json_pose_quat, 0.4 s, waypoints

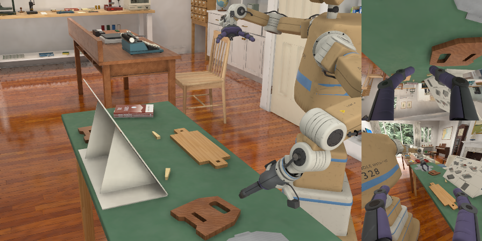R 378 -171 336, -27 94 -19, 96 27 -4, 126, tips 0 -74 146, 0 74 147. L 234 597 62, 56 -43 -71, 61 79 0, 29, tips 0 23 146, 0 -22 147. Base. Camera 183 1549 615, 23 -91 -35, -97 -24 0
{"right": {"position": [0.378, -0.171, 0.336], "rotation": [0.514, -0.478, -0.607, -0.372], "gripper": 0.126, "thumb": [0.000, -0.074, 0.146], "index": [0.000, 0.074, 0.147]}, "left": {"position": [0.234, 0.597, 0.062], "rotation": [0.363, 0.298, 0.874, -0.124], "gripper": 0.029, "thumb": [0.000, 0.023, 0.146], "index": [0.000, -0.022, 0.147]}, "base": [0.000, 0.000, 0.000]}

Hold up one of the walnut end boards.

{"right": {"rotation": [0.515, -0.478, -0.606, -0.373]}, "left": {"position": [0.294, 0.597, 0.061], "rotation": [0.363, 0.294, 0.875, -0.123], "gripper": 0.028}}
